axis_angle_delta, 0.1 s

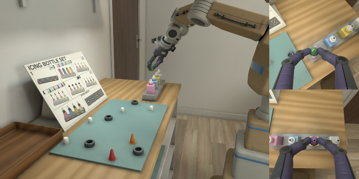R 625 -109 184, 53 9 -84, 17 -99 1, 12, tips 0 -15 146, 0 14 146. L 593 65 184, 51 -18 -84, -34 -94 0, 12, tips 0 14 146, 0 -15 146. Base. Camera 153 1128 425, 44 -85 -30, -89 -46 0

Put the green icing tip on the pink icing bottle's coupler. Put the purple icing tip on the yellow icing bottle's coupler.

right position: 0.0 -0.4 0.0; rotation: 0.82 0.08 -0.57 0.1; gripper: 0.0; thumb: 0.0 0.4 -0.1; index: 0.0 -0.5 -0.2
left position: 0.0 -0.3 0.0; rotation: 0.83 -0.02 -0.56 0.1; gripper: 0.0; thumb: 0.0 -0.3 -0.2; index: 0.0 0.6 -0.2
base: 0.0 0.0 0.0
